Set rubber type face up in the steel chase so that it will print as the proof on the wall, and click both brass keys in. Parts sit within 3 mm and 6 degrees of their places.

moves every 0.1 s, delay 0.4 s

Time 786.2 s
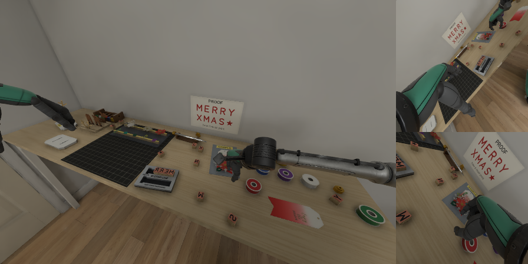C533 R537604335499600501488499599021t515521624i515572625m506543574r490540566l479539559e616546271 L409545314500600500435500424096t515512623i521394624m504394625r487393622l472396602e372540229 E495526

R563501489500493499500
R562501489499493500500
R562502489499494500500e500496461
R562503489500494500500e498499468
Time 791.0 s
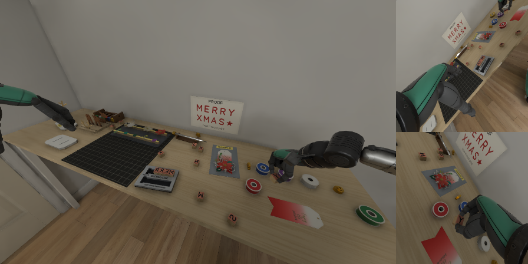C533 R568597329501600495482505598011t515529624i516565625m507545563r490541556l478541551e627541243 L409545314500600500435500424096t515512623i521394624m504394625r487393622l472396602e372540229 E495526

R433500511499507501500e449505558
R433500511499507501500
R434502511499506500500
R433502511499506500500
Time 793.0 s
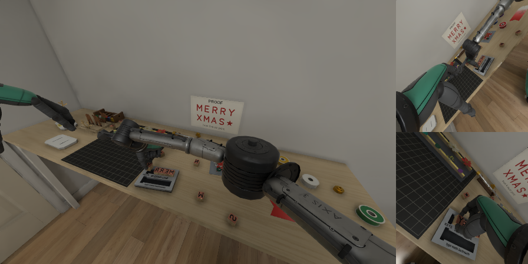C533 R449607350497599487518513597011t515529624i516565625m507545563r490543556l478542551e525550297 L409545314500600500435500424096t515512623i521394624m504394625r487393622l472396602e372540229 E495526

R505505502501502497500
R504508502
R502509501
R501509500
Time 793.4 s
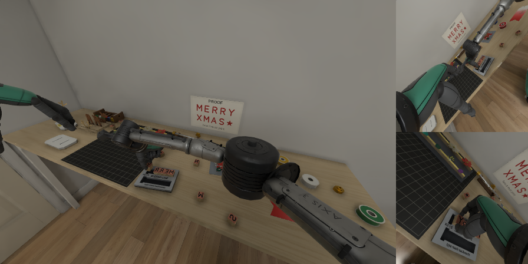C533 R449607351497599487518513598011t515529624i516565625m507545563r490543556l478542551e525551297 L409545314500600500435500424096t515512623i521394624m504394625r487393622l472396602e372540229 E495526

R501507500
R501504501
R501501502501500500500
R501501501504500499500
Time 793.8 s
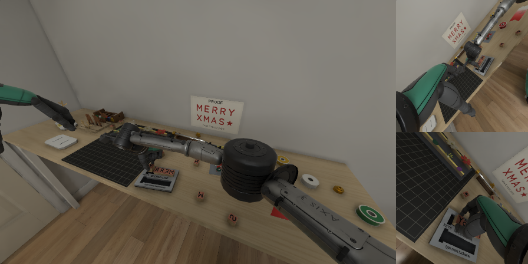C533 R451610351499599488520512597011t515529624i516565625m507545563r490543556l478542551e524552296 L409545314500600500435500424096t515512623i521394624m504394625r487393622l472396602e372540229 E495526

R501501499507500499500
R501502498508500498500
R502504498508500498500t502511498
R502504498505500499500
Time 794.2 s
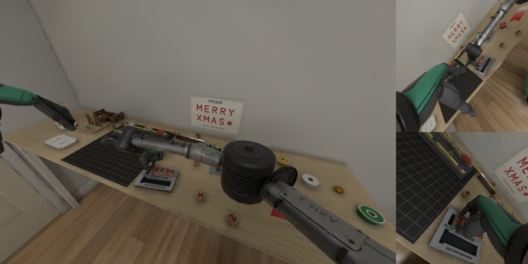C533 R451612352499599489520511597011t515528624i516565625m507545563r490543556l478542551e524553296 L409545314500600500435500424096t515512623i521394624m504394625r487393622l472396602e372540229 E495526

R502503499
Re502505500
R501501500
hold
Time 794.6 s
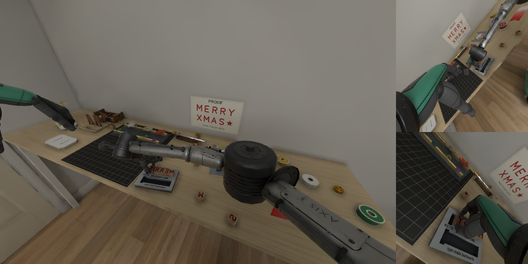C533 R452613351502600500520500598012t515528624i516564625m507545563r490543556l478542551e526554297 L409545314500600500435500424096t515512623i521394624m504394625r487393622l472396602e372540229 E495526

hold
hold
Rt501506499i500495499
Rt499500500i500499500
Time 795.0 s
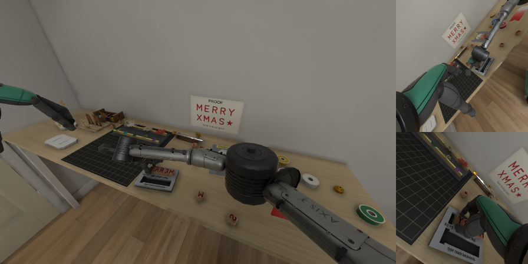C533 R452613351502600500520500598011t516528624i516564625m507545563r490543556l478542551e527555297 L409544314500600500435500424096t515512623i521394624m504394625r487393622l472396602e372540229 E495526

Rt500499500i500501500
Rt500498500i500502500
Rt500498500i500502500
Rt500498500i500503500
Ri500501500
Ri500502500m500499504r500499502l500499501
Rm500500506r500498506l501498505
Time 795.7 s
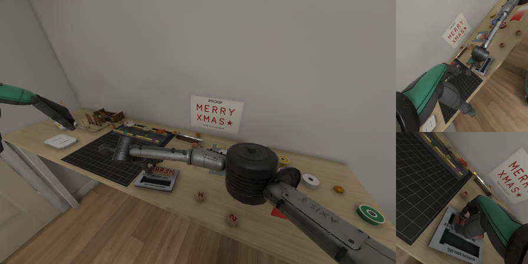C533 R452614351502600500520499598014t516526625i516565625m507545563r490543556l478542551e527555297 L409544314500600500435500424096t515512623i521394624m504394625r487393622l472396602e372540229 E495526

Rm500500506r500499504l500499503
R500496500m500500506r500497504l501498505
R500488499i499501500m500500502r500498504l501499504
R505482503t499497500i499503500m500500502l501499504
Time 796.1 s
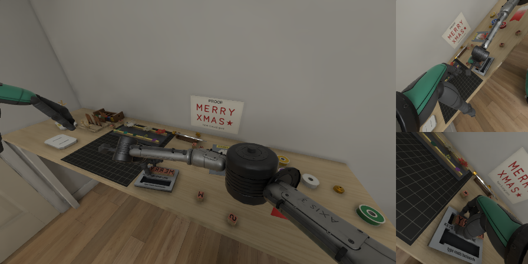C533 R452614351502600500520499598017t515524625i516568625m507544564r490543556l478542551e527555297 L409544314500600500435500424096t515512623i521394624m504394625r487393622l472396602e372540229 E495526

R514480509500501500500m500500502
R526483518500503500500t500498500m500499503r500500502
R537487525500504501500i500501500m500500502l500500501
R545490531500505501500r500501501
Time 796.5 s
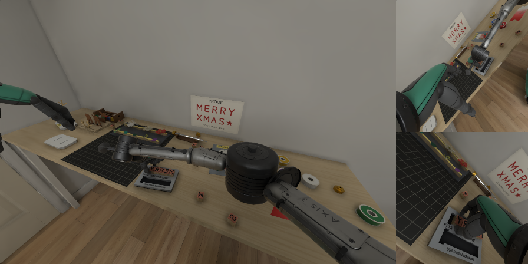C533 R452612351502600500520499598018t515524625i516569625m507544571r490540562l479539557e527554297 L409544314500600500435500424096t515512623i521394624m504394625r487393622l472396602e372540229 E495526

R549493534500505500500r500501501
R550496535500506500500
R551498535500506500500e529496504
R551500535500505500500e526496503
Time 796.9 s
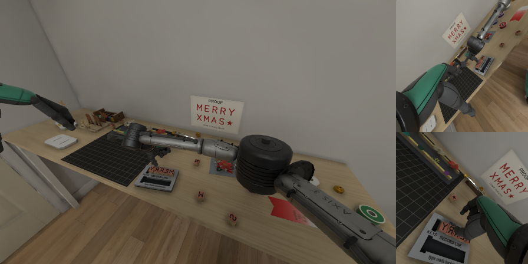C533 R464604359501600500524499597021t515521625i515572625m507544574r490539565l479539559e539551301 L409544314500600500435500424096t515512623i521394624m504394625r487393622l472396602e372540229 E495526

R550502535500505501500e523498502
R546504531500504501500
R539506526500503500500
R529506520500502500500
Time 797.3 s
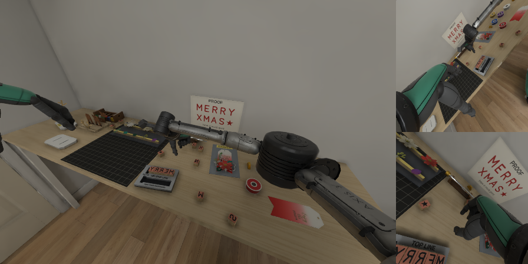C533 R482603371501600500531500595022t515521625i515572625m507544574r490540566l479539560e548551303 L409544314500600500435500424096t515512623i521394624m504394625r487393622l472396602e372540229 E495526

R519506514
R512504508
R505502503
hold
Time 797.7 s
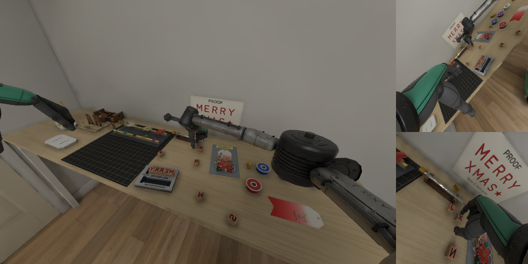C533 R501605384500600500536500593022t515521625i515572625m507544574r490540566l479539560e556551303 L409545314500600500435500424096t515512623i521394624m504394625r487393622l472396602e372540229 E495526

hold
hold
hold
hold
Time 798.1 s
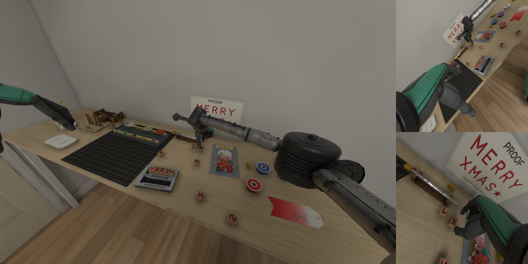C533 R507607388500600500537500593022t515521625i515572625m507544574r490540566l479539560e557552303 L409545314500600500435500424096t515512623i521394624m504394625r487393622l472396602e372540229 E495526

R498505500
R496510500500501500500
R497515499
R499515500t500504500i500497500
R500513500t500506500i500495500
R500509500i500495500
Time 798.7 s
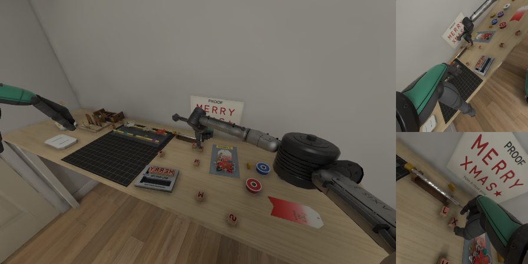C533 R506608388500600500537500593022t515521625i515572625m507544574r490540566l479539560e557552303 L409544314500600500435500424096t515512623i521394624m504394625r487393622l472396602e372540229 E495526

R500505500t500505500i500495500
Rt500505500i500495500
Rt500505500i500495500
Rt500503499i500497499
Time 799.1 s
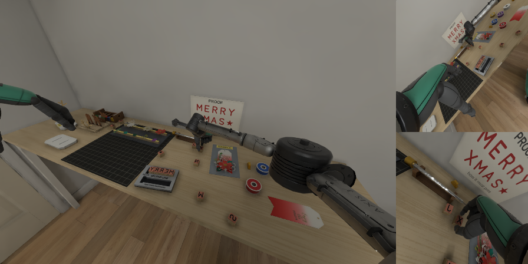C533 R505614388500600500538500593016t515525625i515569625m507544574r490540566l479539560e555555303 L409545314500600500435500424096t515512623i521394624m504394625r487393622l472396602e372540229 E495526

Rt500507498i501493498m500500499r500500498l500500498
Rt501511496i502489496m500500497r500500497l501500497
Ri502489497
R501494499t501512497i502488497m500500497r500500497l501501497
R500488498m500500497r500500497
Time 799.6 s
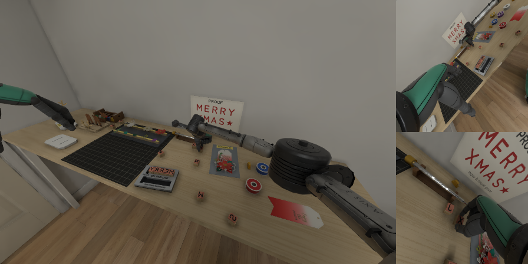C533 R505615388500600500538500593012t515528625i515566626m507544574r490540566l479539560e555555303 L409545314500600500435500424096t515512623i521394624m504394625r487393622l472396602e372540229 E495526

R496481494m500500497l500500498
R490477486501499500500m500500497r500500497l500500498e508488502
R482476474502497500500
R475479462502495499500m500500497r500501497l500501498
R469484453503494499500
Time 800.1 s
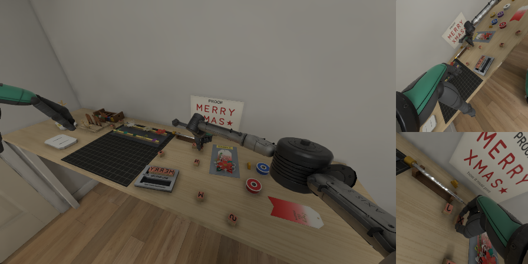C533 R505612388500600500538500593010t515529624i516565625m507544569r490540561l479540555e556554303 L409545314500600500435500424096t515512623i521394624m504394625r487393622l472396602e372540229 E495526

R466489449503494499500m500500497r500501498l500501498
R464495447503493499500e497499500
R464499447503493499500e491499501
R464502447503494499500m500501499r499501499l500501499e486502500
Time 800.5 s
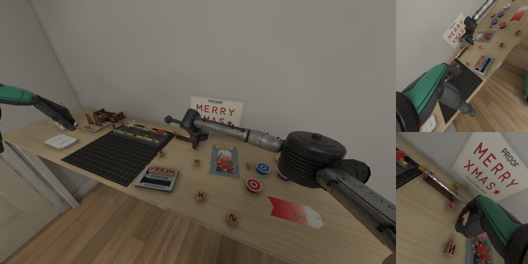C533 R497603376501600503533497594010t515529624i516565625m507544566r490541558l479540553e561551303 L409545314500600500435500424096t515512623i521394624m504394625r487393622l472396602e372540229 E495526

R465506449503495499500e481506500
R470508456502496499500e480506499
R476511464501497499500r500502499
R483510475500498500500
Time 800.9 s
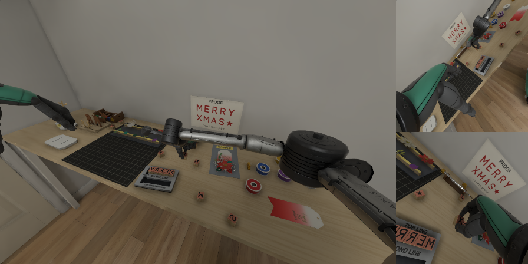C533 R484601358501600508525492596010t515529624i516565625m507544564r490541557l478541552e560551303 L409545314500600500435500424096t515512623i521394624m504394625r487393622l472396602e372540229 E495526

R489509484
R495506492
hold
hold
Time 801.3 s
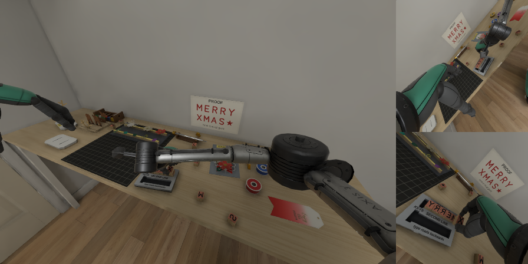C533 R472603340502599512520488597011t515529624i516565625m507545563r490542556l478542551e552553303 L409545314500600500435500424096t515512623i521394624m504394625r487393622l472396602e372540229 E495526

hold
hold
R502502500500501499500
R503505499501502499500
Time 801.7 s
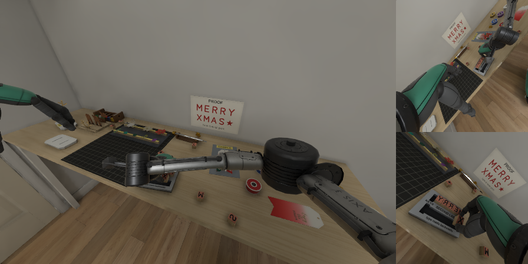C533 R469606335502599511519489598011t515529624i516565625m507545563r490543556l478542551e549555302 L409545314500600500435500424096t515512623i521394624m504394625r487393622l472396602e372540229 E495526

R503508499501502499500
R502509499
R501508499
R501507499
R500504498
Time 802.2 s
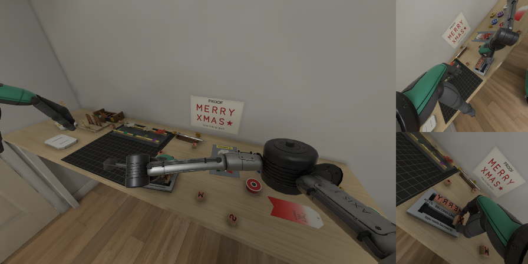C533 R470608335503599512520488597011t515529624i516565625m507545563r490543556l478542551e549556302 L409545314500600500435500424096t515512623i521394624m504394625r487393622l472396602e372540229 E495526

R500502497499500500500
R500501498496500501500
R501501501493500501500
R502502502492500501500t502511497
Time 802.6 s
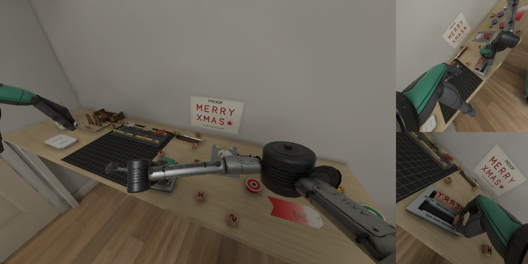C533 R470611335503599512521487597011t515529624i516565625m507545563r490543556l478542551e549557302 L409545314500600500435500424096t515512623i521394624m504394625r487393622l472396602e372540229 E495526

R502503502492500502500
R503504502
R502503501498500500500
hold
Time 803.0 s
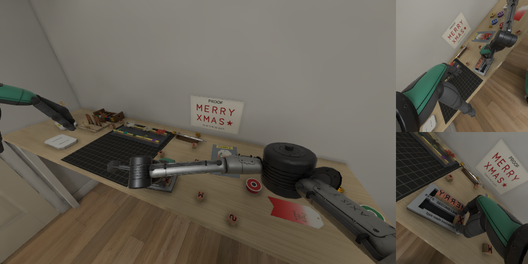C533 R470611334502600506521494598011t515530624i515566625m507545563r490543556l478542551e549558302 L409545314500600500435500424096t515512623i521394624m504394625r487393622l472396602e372540229 E495526

hold
R501500500
Re501497501
hold
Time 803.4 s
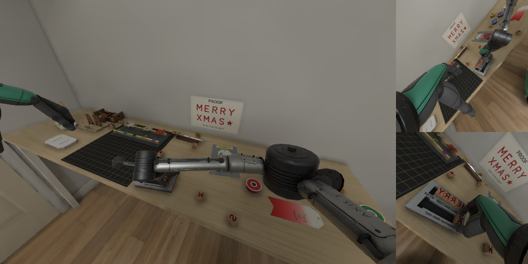C533 R471613335501600500521500598011t516530624i516566625m507545563r490543556l478542551e551559302 L409545314500600500435500424096t515512623i521394624m504394625r487393622l472396602e372540229 E495526

R500500500
hold
Li499500500m500507500r500502500
Li497500500m500533494r500520501l501508504
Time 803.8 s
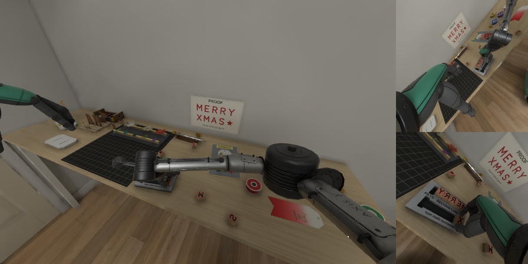C533 R471613335501600500521500598011t516529624i516565625m507545563r490543556l478542551e551558302 L409545314500600500435500424096t515512623i521394624m504394625r487393622l472396602e372540229 E495526

Li495500500m501556473r501552487l503537506
Li495500500m502551457r502562458l507561486
Lm502528460r502543447l506555457
Lr502515460l504527453
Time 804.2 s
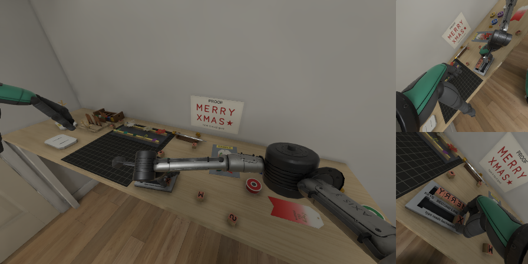C533 R471613335501600500521500598011t516529624i516565625m507545563r490543556l478542551e551558302 L409544314500600500435500424096t515512623i520394624m504405625r488399622l472397603e372540229 E495526

Lm500503491r501502486l501504471
Lm500501495r500500498l500499493
Lr500500497l501499497
hold
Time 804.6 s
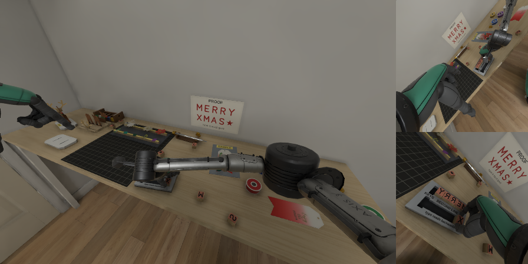C533 R471613335501600500521500598011t516529624i516565625m507545563r490543556l478542551e551558302 L409544314500600500435500424072t515512623i515395624m506455582r489460576l479462578e372540229 E495526

Lr500500498
Lr500500499
hold
hold
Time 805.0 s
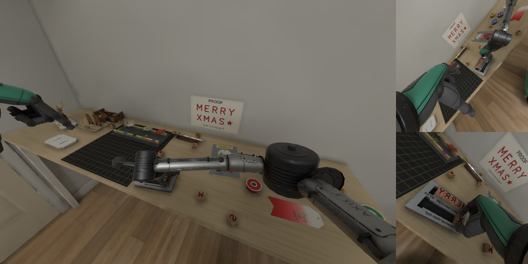C533 R471613335501600500521500598011t516529624i516565625m507545563r490543556l478542551e551558302 L409544314500600500435500424072t515512623i515395624m506457575r490460568l479461561e372540229 E495526

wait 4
Rt500506498i501493498
Rt500501500i500499500
Rt500499500i500501500
Rt500499500i500502500
Rt500498500i500502500
Rt500498500i500503500
Rt500497500
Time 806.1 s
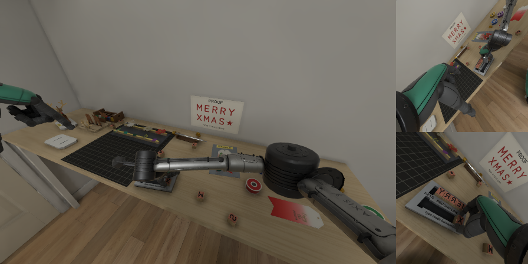C533 R471613335501600500521500598012t516528624i516566626m507545563r490543556l478542551e551558302 L409544314500600500435500424072t515512623i515395624m506457575r490460566l479461559e372540229 E495526

Rm500499504r500498504l500499503
Rm500500506r500499503
Rt499499500m499500506r500498507l501498506
R500496499m499500506r500499504l500499503 L503503500500501500500t500495502i500510502
R500488499m500499505r500500504l500500503 L509510500500502500500t500490502i500516502
